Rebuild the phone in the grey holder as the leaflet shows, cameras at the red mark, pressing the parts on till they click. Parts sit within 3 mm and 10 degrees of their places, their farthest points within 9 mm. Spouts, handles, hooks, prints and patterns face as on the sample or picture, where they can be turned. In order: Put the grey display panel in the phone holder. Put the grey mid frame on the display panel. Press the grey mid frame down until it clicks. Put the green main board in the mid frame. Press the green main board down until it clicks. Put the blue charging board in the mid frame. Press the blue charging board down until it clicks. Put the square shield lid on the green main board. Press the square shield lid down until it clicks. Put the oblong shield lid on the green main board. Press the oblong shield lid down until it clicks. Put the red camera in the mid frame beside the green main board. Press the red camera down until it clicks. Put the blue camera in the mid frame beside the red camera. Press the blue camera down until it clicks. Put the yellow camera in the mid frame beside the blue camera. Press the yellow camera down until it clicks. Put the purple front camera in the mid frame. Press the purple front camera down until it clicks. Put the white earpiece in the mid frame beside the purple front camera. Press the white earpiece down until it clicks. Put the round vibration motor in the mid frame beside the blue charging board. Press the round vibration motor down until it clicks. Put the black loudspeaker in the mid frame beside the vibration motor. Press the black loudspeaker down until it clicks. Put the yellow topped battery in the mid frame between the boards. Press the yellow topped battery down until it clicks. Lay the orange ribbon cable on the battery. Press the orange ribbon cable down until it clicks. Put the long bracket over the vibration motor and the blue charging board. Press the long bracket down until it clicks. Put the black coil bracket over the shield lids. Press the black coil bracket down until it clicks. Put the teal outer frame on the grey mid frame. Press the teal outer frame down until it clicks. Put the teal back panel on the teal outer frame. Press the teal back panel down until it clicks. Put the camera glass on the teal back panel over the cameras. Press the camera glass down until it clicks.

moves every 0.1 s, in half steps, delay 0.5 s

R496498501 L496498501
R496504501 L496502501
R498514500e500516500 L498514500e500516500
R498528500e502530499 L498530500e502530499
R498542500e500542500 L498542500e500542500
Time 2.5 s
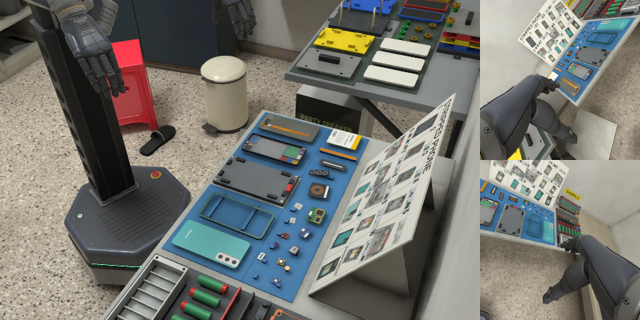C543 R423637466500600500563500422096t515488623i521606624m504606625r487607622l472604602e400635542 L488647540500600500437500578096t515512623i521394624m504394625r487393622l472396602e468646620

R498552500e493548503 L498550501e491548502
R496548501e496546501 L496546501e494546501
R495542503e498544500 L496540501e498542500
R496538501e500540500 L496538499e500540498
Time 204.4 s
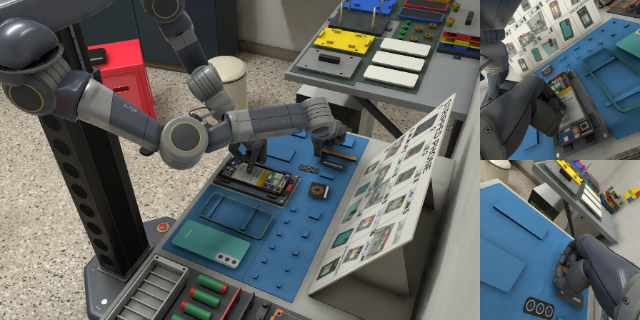C543 R547708480501600502545497589000t518535606i519556608m507544573r490540565l479539559e467651425 L500702458502599488411507545000t521456581i517453624m506456574r490460566l478461560e467692545

R430488482 L503486564500538500500i501503499e538444610
R421498479m500500497r500501497l500501498e456526434 L505496575501540502500i500503499e520432626
R409500477 L507496586501548502500i500501500
R398500472m500500497l500501498 L508494590500550500500e481410625
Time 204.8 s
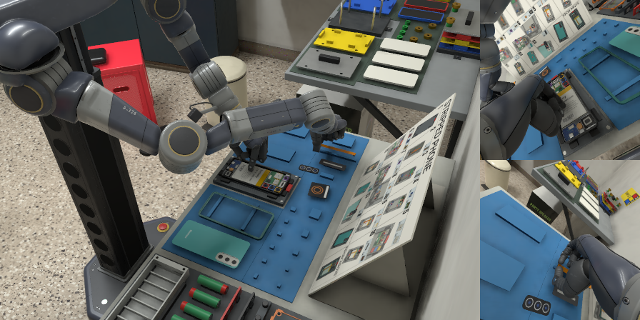C543 R546702479501600502545497589000t518535606i519556608m507544569r490540561l479540555e467651422 L500700461500599490417506556000t521456581i517449626m506456574r490460566l478461560e469692546

R392498471m500501498r499501499 L506496579500544500500e482408605
R390498470 L504496563500534502500e486424571
R394500469 L504498544500524502500
R402504471m500500499r500501499 L502498527500516500500
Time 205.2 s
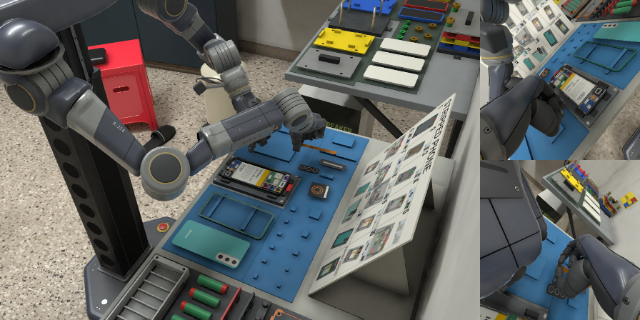C543 R531699475502600502546497589000t518535607i519555608m507544566r491541558l479541553e459655408 L501697475497600491438505578000t521456581i517451625m506456574r490460566l478461560e475681568

R417508477e432524474 L500498510500508500500
R438516483e447518481
R465522492 L498500500
R488522497
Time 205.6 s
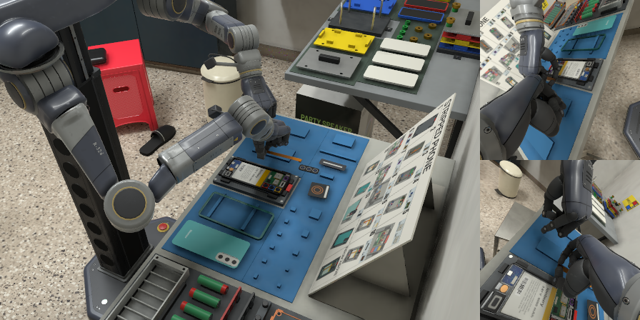C543 R508699469502600502546497589000t518535607i519555608m507545563r490542557l478541551e443663394 L503696491494600492464505593000t521456581i517452625m506456574r490460566l478461560e471663590

R498514500
hold
hold
R498500500500502500500
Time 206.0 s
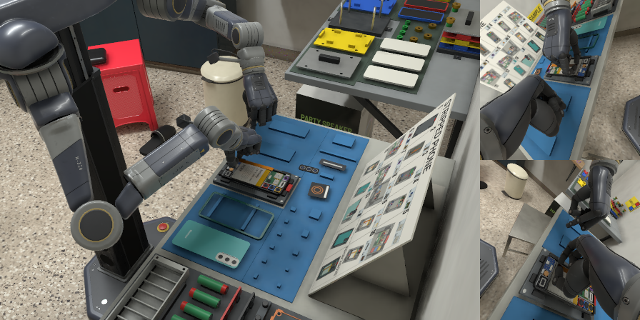C543 R492702464502600503546497589000t518535607i519555608m507545562r490542556l478541551e428669389 L503696494494599492469505595000t521456581i517452625m506456574r490460566l478461560e469660593

R498500501500506500500
R497502503500508500500
R497502503500508498500
R498504501500508498500
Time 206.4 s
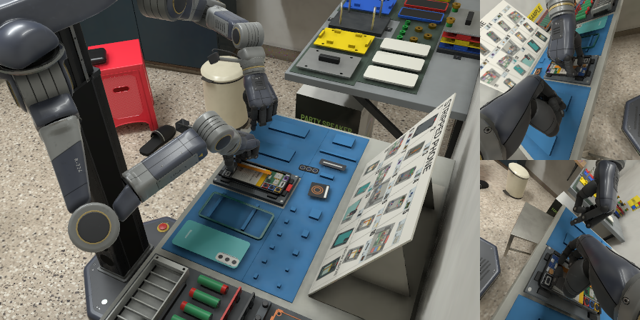C543 R492704464501600502545497589000t518535607i519555608m507545562r490542556l478541551e426671389 L503696494494599492469505595000t521456581i517452625m506456574r490460566l478461560e469660593

R498506501500506500500
hold
hold
hold
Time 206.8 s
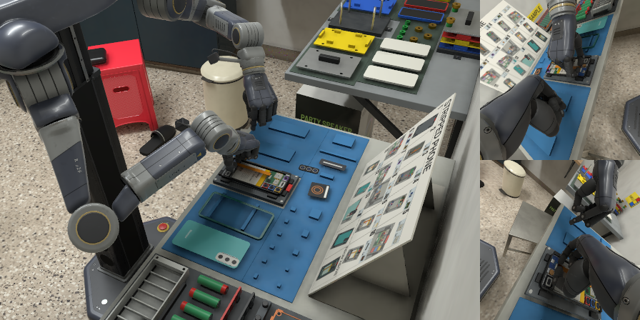C543 R492705465501600502549497587000t518535607i519555608m507545562r490542556l478541551e425671389 L503696494494599492469505595000t521456581i517452625m506456574r490460566l478461560e469660593

Rt500503499i500498499
Rt501500500i500499500
Rt500498500i500502500
Rt500497500i500503500
Rt500495500i500505500
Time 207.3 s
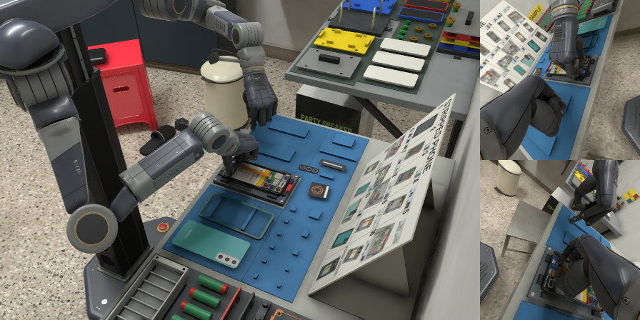C543 R492706465502600502552497585000t518535607i519555608m507545562r490542556l478541551e424673390 L503696494494599492469505595000t521456581i517452625m506456574r490460566l478461560e469660593

Rt500493501i499509500m500499505r500500503l500500503
Rt500495500i499508499m500499506r500499504l500499503
Rm500501507r500498507l501498506
Rt499500499m500500506r500500504
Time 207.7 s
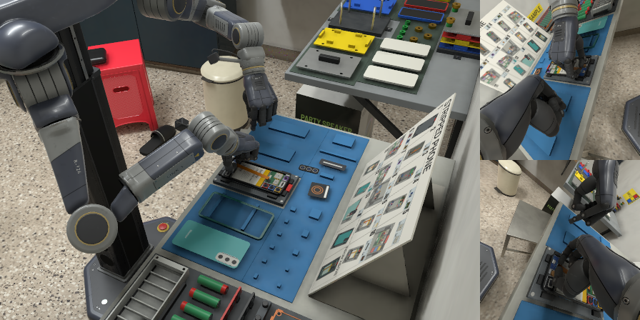C543 R492705465502600502552497585001t518534607i519556608m507545562r490542556l478541551e424673390 L503696494494599492469505595000t521456581i517452625m506456574r490460566l478461560e469660593

Rm500500505r500500504l500500503
Rm500499504r500500502l500500502
Rr500500502l500500502
R498494500r500500502
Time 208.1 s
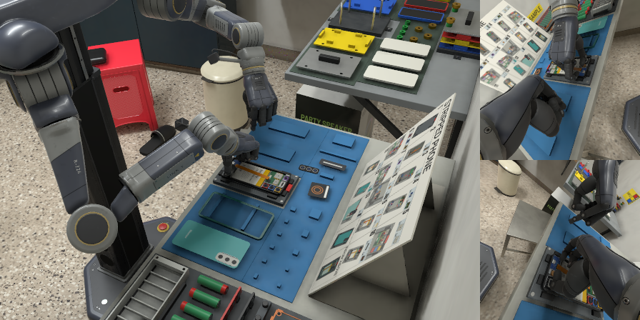C543 R492705465502600502552497585012t518528607i518565608m507544567r490542559l478541554e424673390 L503696494494599492469505595000t521456581i517452625m506456574r490460566l478461560e469660593

R498484500500500498500r500499501
R511478498499498496500r500499501
R531476499497498495500
R556482499497498495500 L497500493
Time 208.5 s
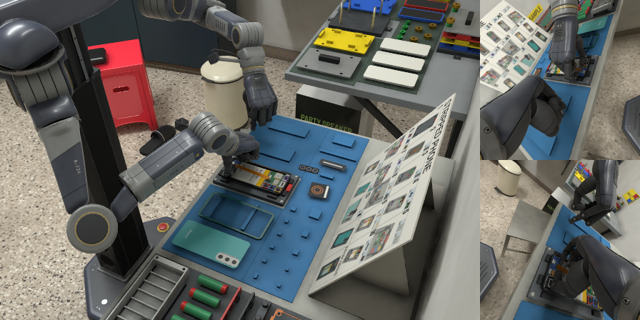C543 R492705465502600502552497585012t517528606i518566608m507544573r490541564l478540558e424673390 L503696494494599492469505595000t521456581i517452625m506456574r490460566l478461560e469660593

R576492499497498495500 L498500481
R589498498496498493500e564468517 L498502463
R595498498496498493500e565464521 L499504444
R597498496497496493500e563466527 L499506426
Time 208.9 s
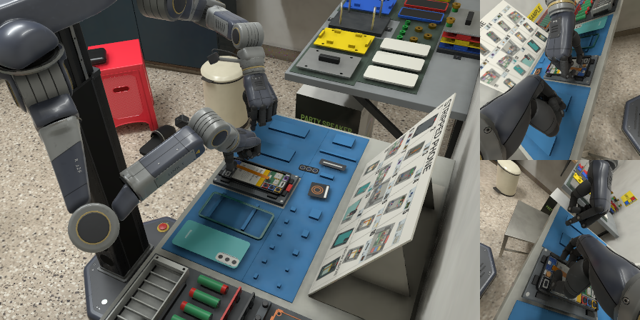C543 R494702465504600502551497586012t517528606i518566608m507543574r490540566l479539559e425672389 L503696494494599492469505595000t521456581i517452625m506456574r490460566l478461560e469660593

R597498496498496491500 L497506407
R597498496496498491500 L498504405
R597500496496498493500 L497504417
R597500498496498493500 L499504436
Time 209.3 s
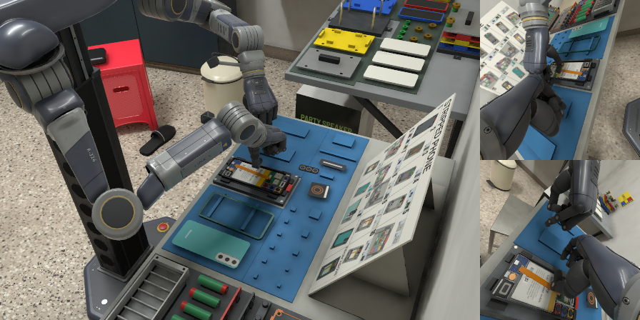C543 R512701465507600499550498587012t517528606i518566608m507543574r490540566l479539559e438666392 L503696488493599492469505595000t521456581i517452625m506456574r490460566l478461560e474662590

R593498499496498491500 L498502456
R581504498498498491500 L498500475
R564514497498498491500
R540522497496498493500
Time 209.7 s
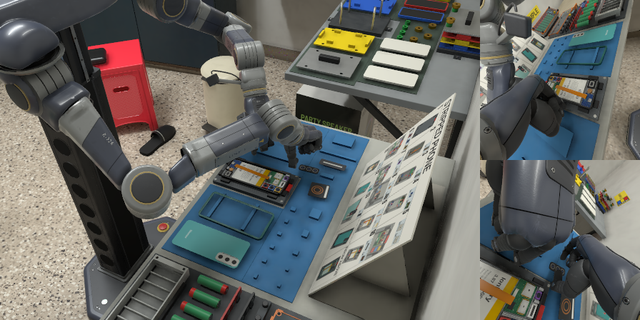C543 R534700464512599496548498588012t517528606i518566608m507543574r490540566l479539559e451659399 L503698469493599493469505595000t521456581i517452625m506456574r490460566l478461560e489668575

R515522497
R501518496497500495500
hold
hold
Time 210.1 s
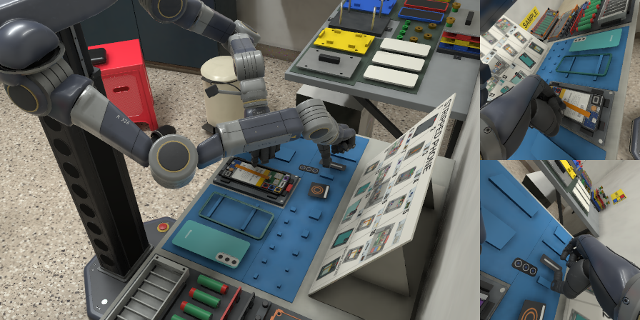C543 R554701464516599495546497589012t517528606i518566608m507543574r490540566l479539559e463652412 L503699460493599493469505595000t521456581i517452625m506456574r490460566l478461560e495670565

hold
hold
hold
hold
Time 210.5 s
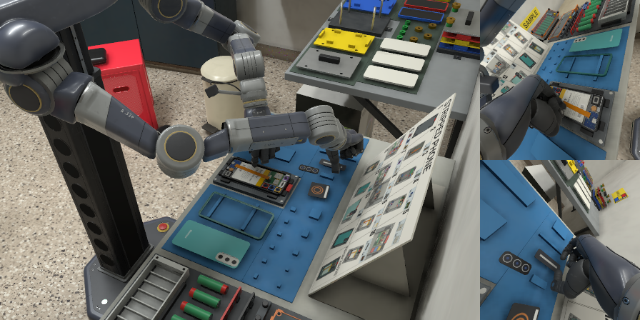C543 R558706463520598493545498589012t517528606i518566608m507543574r490540566l479539559e465651418 L503698460494599492469505595000t521456581i517452625m506456574r490460566l478461560e495670565

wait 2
R496488499501500502500t500505500i500495500 L502498509500502500500
R492476498e504484493 L508496520500506500500e501484523
R474472496501502504500 L514494538500512500500
R451476489500504508500t500501499i500499499 L523494553500516500500
R426486483500506510500t500499500i500499500 L530494566500518500500
R410494479502506511500i500498500 L534492576500522500500
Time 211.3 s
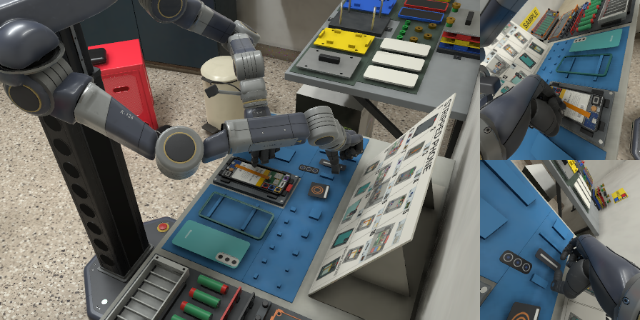C543 R558706463520598492545498589012t517528606i518566608m507543574r490540566l479539559e465651418 L503698460494599492469505595000t521456581i517452625m506456574r490460566l478461560e495670565

R401498475502506511500t501502499i501495499m500500498r500500498l500500498 L531492571500520500500
R399498474501506513500t500501500i500499500m499500500r499500500l500499500e444522440 L525492559500518500500
R401500477501506513500r500500501l500500501e445518446 L517494541502514500500
R405500478501504513500t500500501i499502501 L510496527502508500500
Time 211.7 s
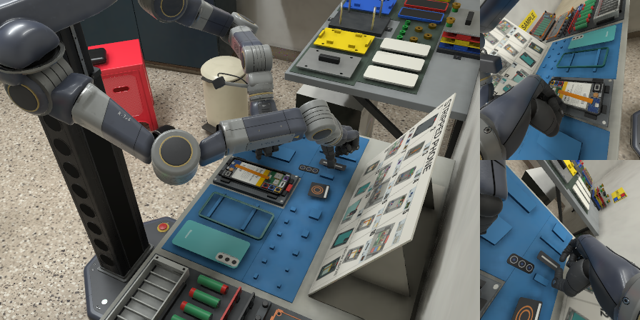C543 R552701462516598493546499589005t517533606i518562607m507543574r490540566l479539559e463651412 L507698468493599493476505597000t521456581i517452625m506456574r490460566l478461560e493666572

R417500478502504511500m500500501 L503498513
R432502482502504511500
R455508490500502508500
R477510495499502506500
